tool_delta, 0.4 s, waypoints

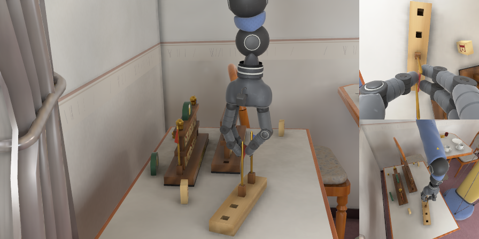R 145 390 1014, -6 100 3, -90 -7 43, 0, tips 0 -12 177, 15 11 178, -15 11 178. Base. Camera 541, -1 29 96, 100 5 0

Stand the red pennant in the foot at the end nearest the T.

R500502474500500500499t500519490i500485493m500485493 B500500500
